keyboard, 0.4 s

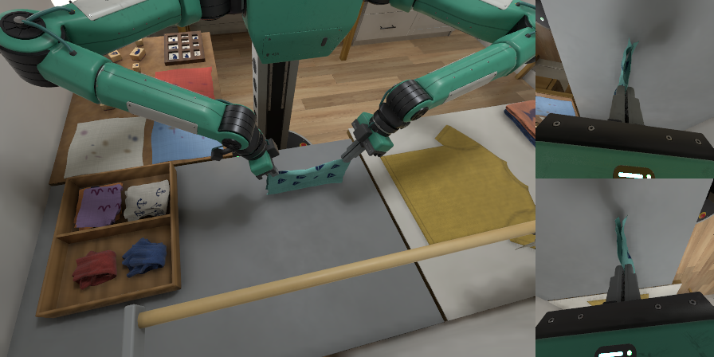R 32 571 377, 41 91 10, -23 0 97, 2. L 243 569 427, -42 90 -9, 24 1 -97, 2. Base. Camera 719, 2 85 52, 100 -3 0

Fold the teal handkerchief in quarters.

R> d5 f24 s21 i1 x1 L> d5 f26 s21 i1
